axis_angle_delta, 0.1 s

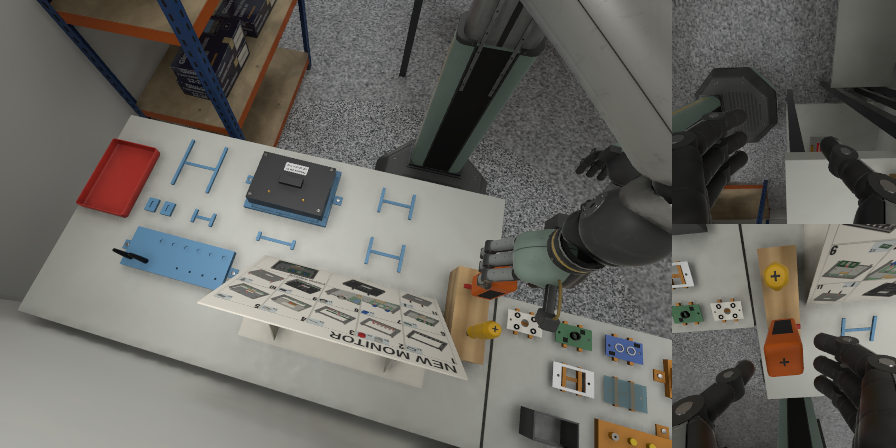R 607 26 249, 0 0 -100, 0 -100 0, 56, tips 0 -38 145, 23 36 146, 0 36 146, -23 36 147. L 330 226 129, -1 0 -100, 99 -11 -1, 69, tips 0 44 145, 23 -43 147, 0 -43 147, -23 -43 147. Base. Camera 782 -214 789, -33 -11 -94, -26 97 -2

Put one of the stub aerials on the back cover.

right position: 0.0 -0.1 0.4; rotation: -0.75 0.65 -0.13 0.1; gripper: 5.6; thumb: 0.0 0.0 0.0; index: 0.0 0.0 0.0; middle: 0.0 0.1 0.0; ring: 0.0 0.0 0.0
left position: 0.0 0.0 0.0; rotation: 0.98 -0.17 0.03 0.1; gripper: 6.9; thumb: 0.0 0.0 0.0
base: 0.0 0.0 0.0
